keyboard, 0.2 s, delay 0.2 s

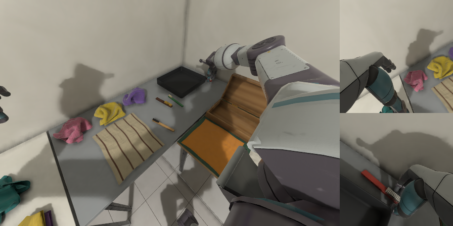R 385 586 969, -1 100 0, 66 1 75, 40, tips 21 28 153, 30 88 154, 6 88 155. L -501 229 243, 0 100 0, 71 0 -71, 119, tips 22 14 152, 30 -130 154, 6 -130 154. Base. Head -45 48. Camera 1407, 0 74 67, 100 0 0

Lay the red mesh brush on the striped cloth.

R> x3 thumb -1 3 0 index 0 -2 0 middle 0 -3 -1
